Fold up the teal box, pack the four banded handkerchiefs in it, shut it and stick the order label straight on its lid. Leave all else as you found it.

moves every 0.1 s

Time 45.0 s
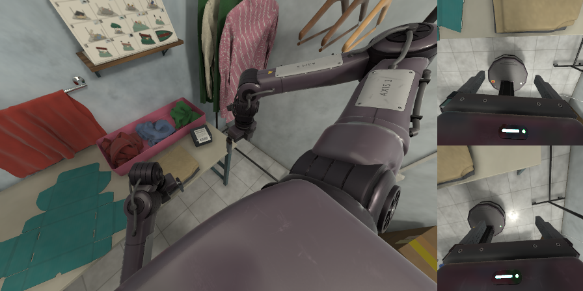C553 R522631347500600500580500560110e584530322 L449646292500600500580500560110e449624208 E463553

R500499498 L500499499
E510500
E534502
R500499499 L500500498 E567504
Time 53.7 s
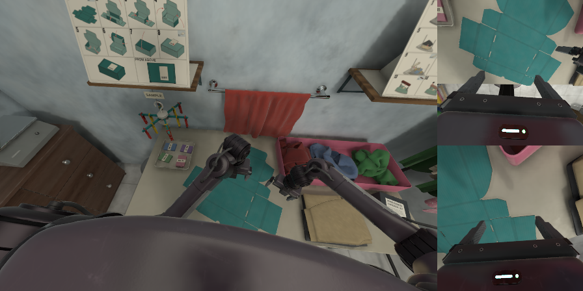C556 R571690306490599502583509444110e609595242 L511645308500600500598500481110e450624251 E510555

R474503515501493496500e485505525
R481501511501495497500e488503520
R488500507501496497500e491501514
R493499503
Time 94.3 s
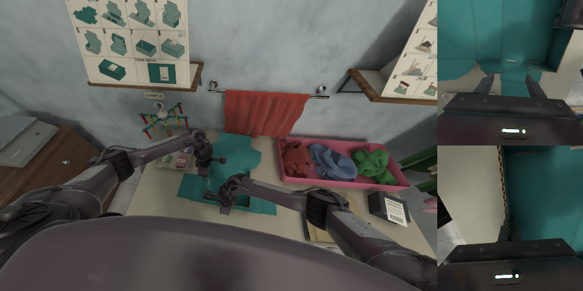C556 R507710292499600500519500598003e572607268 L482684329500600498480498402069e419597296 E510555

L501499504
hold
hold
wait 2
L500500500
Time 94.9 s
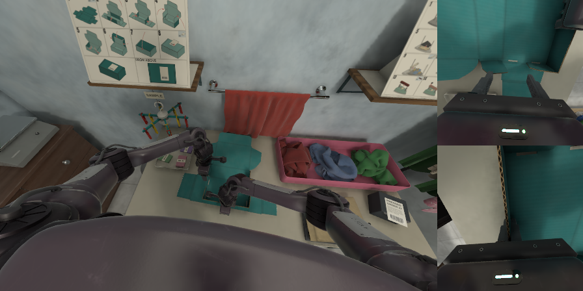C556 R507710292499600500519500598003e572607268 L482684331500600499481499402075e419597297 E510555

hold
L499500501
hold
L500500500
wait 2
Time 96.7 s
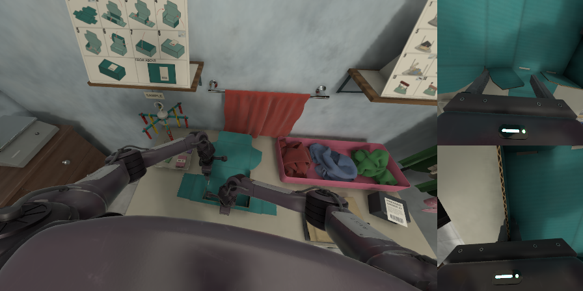C556 R507711292499600500519500598003e571608268 L484696338500600500487500401091e428599298 E510555

L495491480
L495492477499500501500
L495495476
L495498475
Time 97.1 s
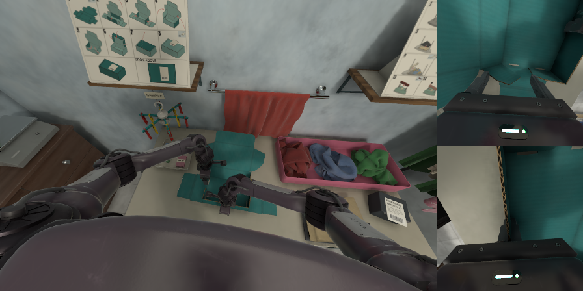C556 R507711292499600500519500598003e571608268 L482693329500600501488501401090e421600295 E510555

L495501475
L494504475
L494507476
L495510479
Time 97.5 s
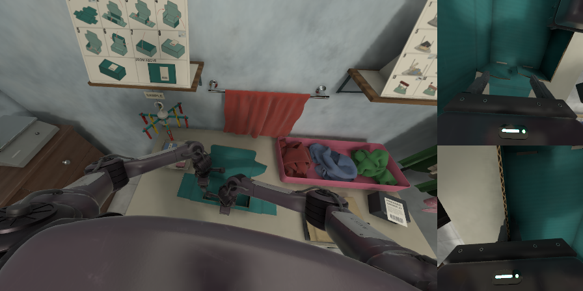C556 R507711293499600500519500598003e571608268 L481693320500600501487501401090e416601291 E510555

L496511485
L497512491
L497513492
hold
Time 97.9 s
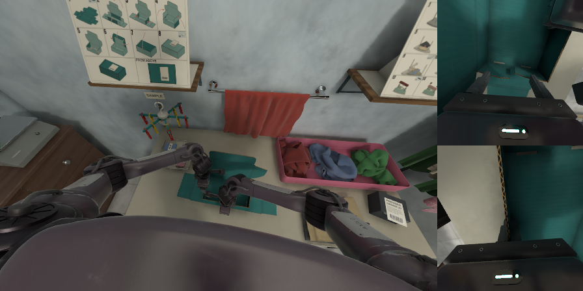C556 R507711293499600500519500598003e571608268 L480694320500600501488501401088e415601291 E510555

hold
R501504500 L498513495
R501500500500500500519 L499513498
R501499500
L499513498498500501497
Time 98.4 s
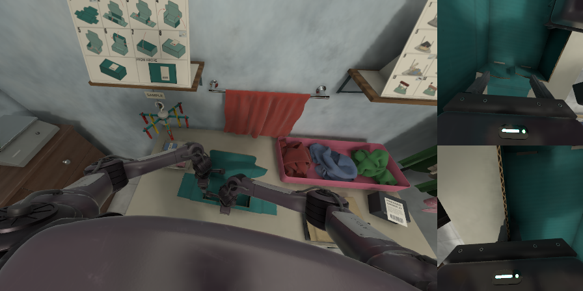C556 R507711293499600500519500598003e572607268 L481693320500600501488501401089e416601291 E510555

hold
R500499500500500500500
L498513496497500500500
R500497501500501500500
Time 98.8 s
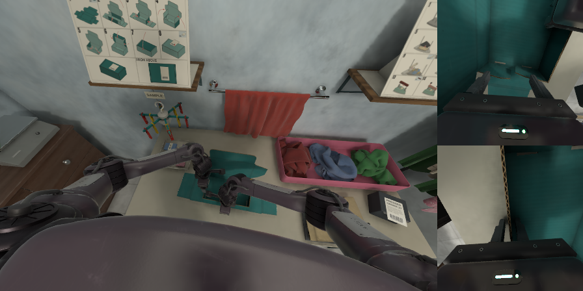C556 R507711293499600500519500598022e572607268 L481694320500600502488502401085e415601291 E510555

R502482500500508500500
R504465498500515500500
R506458498500517500500
R507459499499518500478e512497498
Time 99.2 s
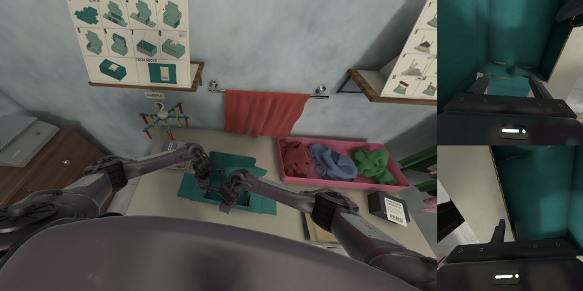C556 R508700293499600501533500594022e577607266 L481694320501600502488502401085e415601291 E510555

R514468499499518500500
R522477500500518500500e520492498
R533487500500518499500e528488496
R540495500499518500500e532488490
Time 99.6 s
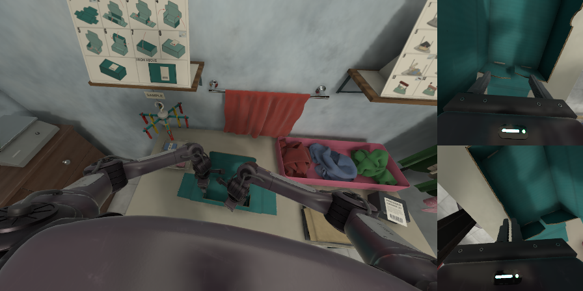C556 R518687292500600501560499580000e586604265 L481694320501600502488502401085e415601291 E510555

R543500500499518500500
R544501500500518500500
R543500501500518500500
R543500501500518500500
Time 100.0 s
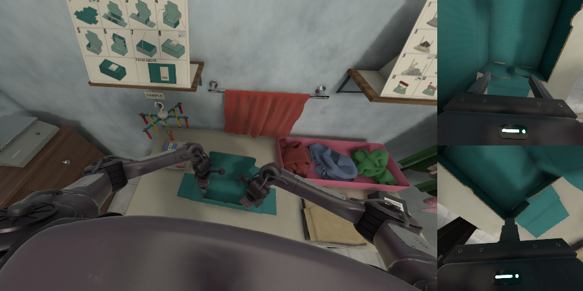C556 R537687292500600501580500560000e600599257 L480694320500600502488502401085e415601291 E510555

R543502501500518500500
R543503502500517500500
R541507504500517500500
R540510507500518500500
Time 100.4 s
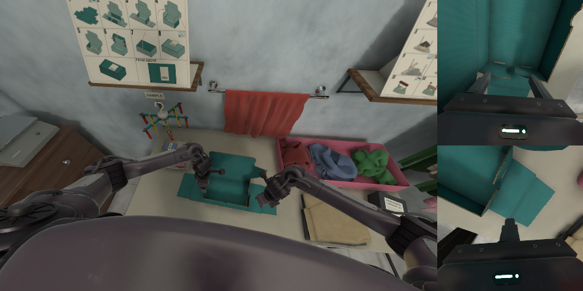C556 R555688293500600501593500537000e609594247 L480694320500600502488502401085e415601291 E510555

R540514509500518500500
R539516510500518500500
R538516511500518500500
R537517510500518500500
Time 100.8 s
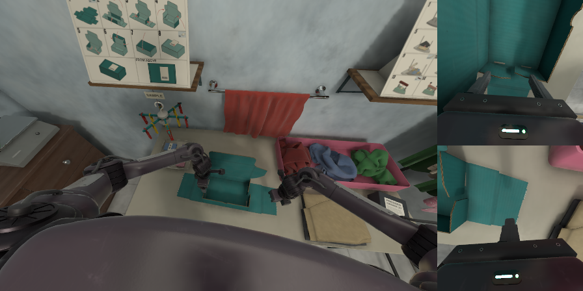C556 R573695297500600501599500510000e613592243 L480694320500600502488502401085e415601291 E510555

R530523508500517500500
R520527505500517500500
R509526503500514500500
R502522501500510499500
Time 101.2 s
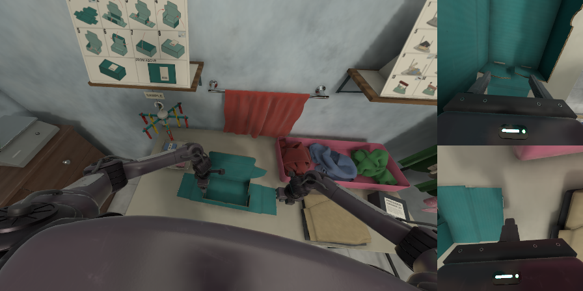C556 R582704299499600500599501487000e610595242 L480694320500600502488502401085e415601291 E510555

R498512500
R499504500
R500500501500500500500
hold
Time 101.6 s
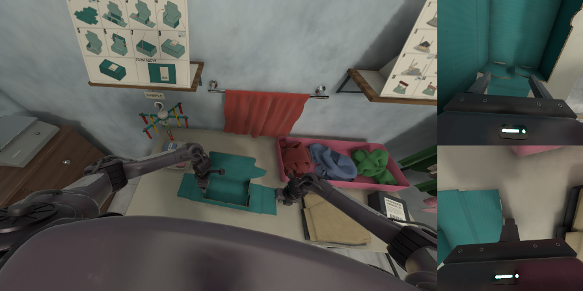C556 R583709300500600500598500481000e609597243 L480694320500600502488502401085e415601291 E510555

R499500501
R498506501
R496510501
R493507501
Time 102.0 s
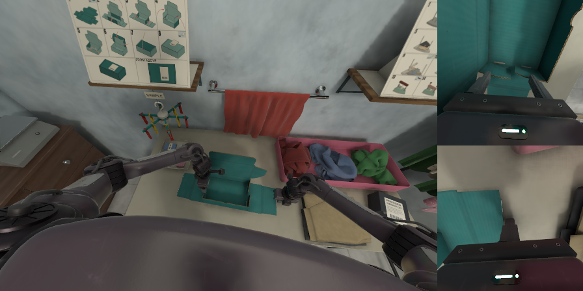C556 R582712300500600500598500481000e607598244 L480694320500600502488502401085e415601291 E510555

R491502502
R493499502501500502500
R495496502501500505500
R495492502502500510500
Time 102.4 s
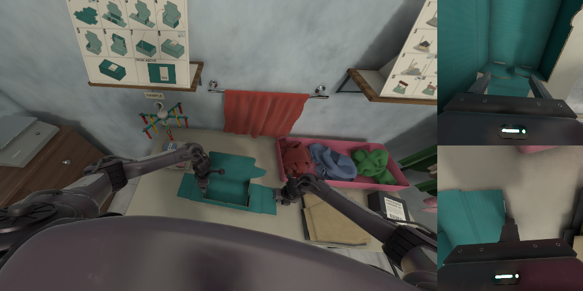C556 R580711300497600501598503481000e607598244 L480694320500600502488502401084e415601291 E510555

R495489502503500514500
R494486502504500517500
R492484502504500519500
R488482503504500519500
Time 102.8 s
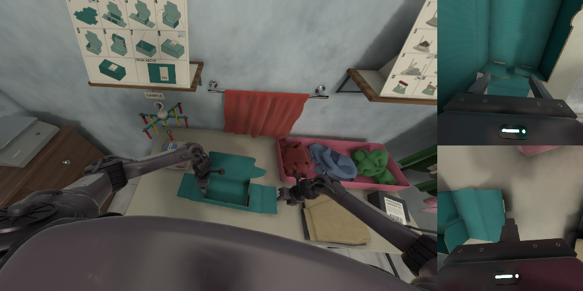C556 R579705300471596506594530481000e611595239 L480694320500600502488502401085e414601291 E510555

R485480504503500518500
R480482504502500511500
R477487505
R474494506
